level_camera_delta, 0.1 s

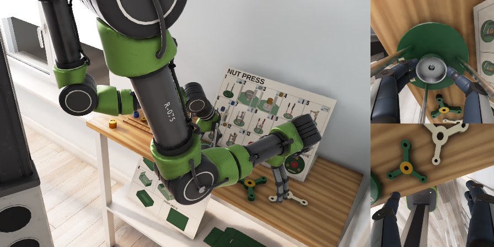R 277 672 734, 0 100 0, 63 0 -78, 126, tips 0 -75 146, 12 74 147, -12 74 147. L 117 719 944, -1 100 -1, 85 2 53, 51, tips 0 34 145, 12 -34 147, -12 -34 147. Base. Camera 770, 4 55 84, 100 -7 0

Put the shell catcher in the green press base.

R500500500500500500500i500500500 L500512500500500500485t500488498i500511498m500512498 B500500500
